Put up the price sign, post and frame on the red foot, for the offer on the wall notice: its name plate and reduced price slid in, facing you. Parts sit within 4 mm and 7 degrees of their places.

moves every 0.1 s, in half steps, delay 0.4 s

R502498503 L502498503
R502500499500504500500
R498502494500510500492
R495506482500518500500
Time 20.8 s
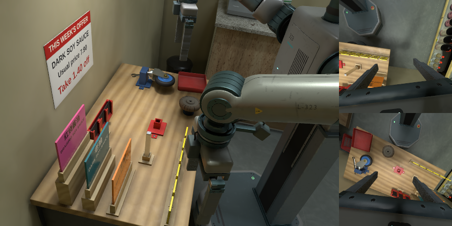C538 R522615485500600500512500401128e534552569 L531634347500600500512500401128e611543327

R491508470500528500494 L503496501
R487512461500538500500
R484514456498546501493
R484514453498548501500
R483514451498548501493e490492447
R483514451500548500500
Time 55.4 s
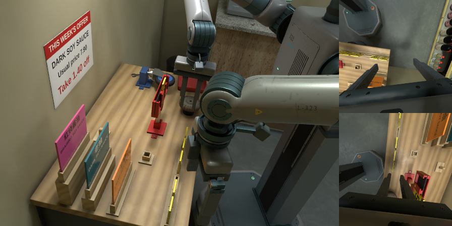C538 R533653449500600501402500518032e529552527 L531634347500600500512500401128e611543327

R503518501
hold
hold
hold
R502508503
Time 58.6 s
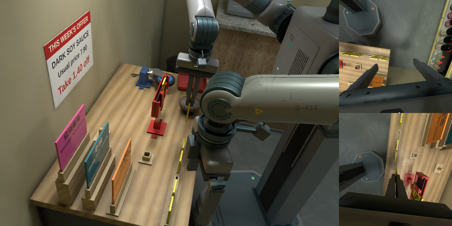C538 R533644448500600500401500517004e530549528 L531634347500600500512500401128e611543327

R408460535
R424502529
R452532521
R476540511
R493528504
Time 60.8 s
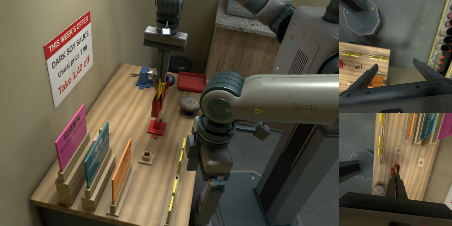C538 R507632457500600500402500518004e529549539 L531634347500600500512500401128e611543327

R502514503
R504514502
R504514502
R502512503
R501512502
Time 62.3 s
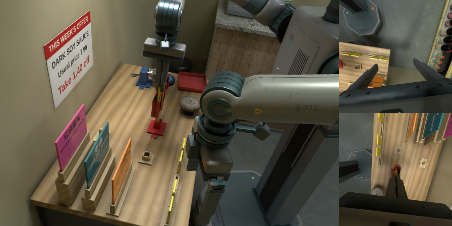C538 R507642457500600500402500518004e528553538 L531634347500600500512500401128e611543327

R502512503
R501512502
R501514502
R501514502
R502512503
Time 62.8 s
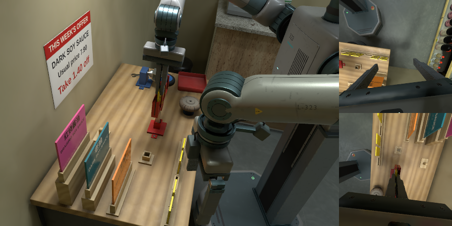C538 R507645457500600500402500518004e527555538 L531634347500600500512500401128e611543327

hold
hold
hold
R502500503500500500528
hold
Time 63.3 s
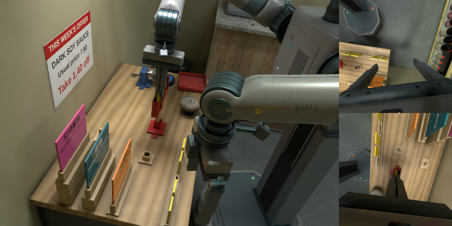C538 R507648457500600500402500518004e526557537 L531634347500600500512500401128e611543327

hold
hold
R503492501
R501478502
R502456499
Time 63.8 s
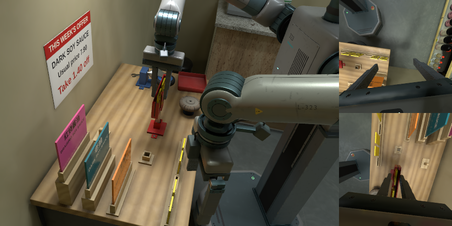C538 R507648457500600500402500518032e526557537 L531634347500600500512500401128e611543327

R506428494
R517420478
R536442444e515466445
R552480415
R562512392
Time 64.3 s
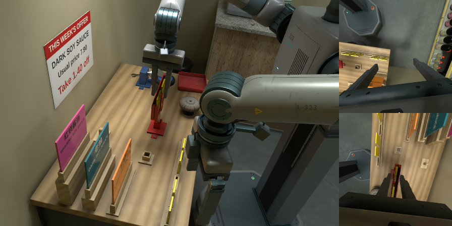C538 R507646457500600500402500518032e527556538 L531634347500600500512500401128e611543327

R566530387
R566538387
R564544393
R562556399
R555574411498498501500
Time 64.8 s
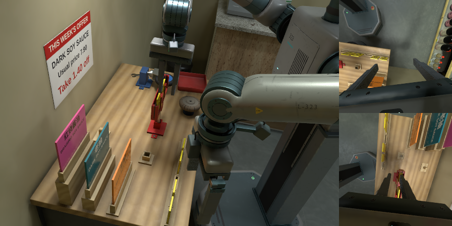C538 R514637445500600500402500518032e529550527 L531634347500600500512500401128e611543327

R542598428
R528612451e502566432
R516616473
R506604491
R503582501
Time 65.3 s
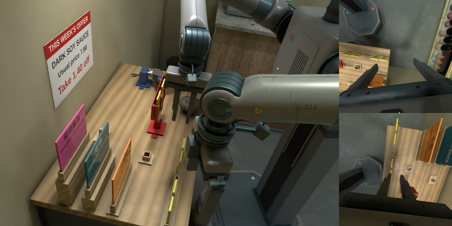C538 R526647422500600500402500518032e531556504 L531634347500600500512500401128e611542327

R502554503
hold
R504508502
hold
hold
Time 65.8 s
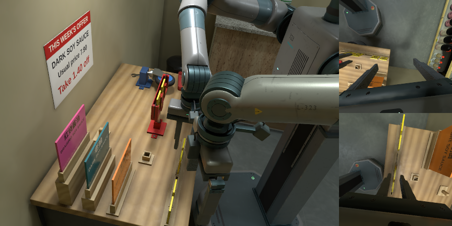C538 R530670415500600500401500517032e531569494 L531634347500600500512500401128e611542327

R501498502
hold
R501508502
R502518503
R502534503502500499500
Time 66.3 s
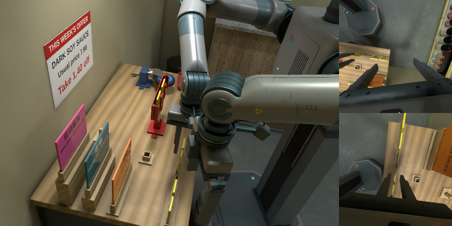C538 R530674415500600500401500517032e531571494 L531634347500600500512500401128e611543327

R502542503
R502544503
R502536503
R502522503
hold
hold
